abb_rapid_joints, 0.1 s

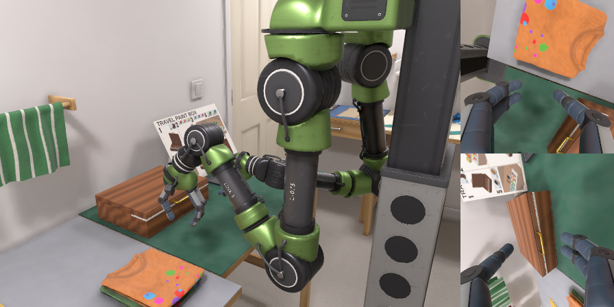R joints -46 -22 127 -85 -49 -101, 469 -53 153, 83 1 -56, -56 8 -83, 75, tips 0 -47 145, 12 45 147, -12 45 147. L joints -6 -7 146 -13 -101 -166, 394 216 162, 0 0 -100, 96 26 0, 49, tips 0 34 145, 12 -32 146, -12 -33 147. Torso joints 585. Base. Camera -173 839 640, 52 -78 -34, -84 -55 -2
T_ROB_R: MoveAbsJ [-46.4,-21.7,127.0,-84.6,-48.9,-100.9], vmax, fine, tool0;
T_ROB_R: g_MoveTo 74.8;
T_ROB_R: Set_thumb [0.0,-46.8,145.2];
T_ROB_R: Set_index [11.5,44.9,147.0];
T_ROB_R: Set_middle [-11.5,45.3,146.7];
T_ROB_L: MoveAbsJ [-5.5,-6.8,146.0,-13.5,-100.6,-166.4], vmax, fine, tool0;
T_ROB_L: g_MoveTo 49.3;
T_ROB_L: Set_thumb [0.0,34.0,145.5];
T_ROB_L: Set_index [11.5,-32.4,146.2];
T_ROB_L: Set_middle [-11.5,-32.5,146.6];
Set_torso [585.4];
Set_base [0.0,0.0,0.0];

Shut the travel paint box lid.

T_ROB_R: MoveAbsJ [-45.3,-23.3,129.8,-82.6,-48.4,-103.1], vmax, fine, tool0;
T_ROB_R: g_MoveTo 75.1;
T_ROB_R: Set_thumb [0.0,-47.5,145.9];
T_ROB_R: Set_index [11.5,45.3,147.0];
T_ROB_R: Set_middle [-11.5,45.6,146.7];
T_ROB_L: g_MoveTo 50.0;
T_ROB_L: Set_thumb [0.0,34.8,145.5];
T_ROB_L: Set_index [11.5,-32.2,146.3];
T_ROB_L: Set_middle [-11.5,-32.5,146.8];
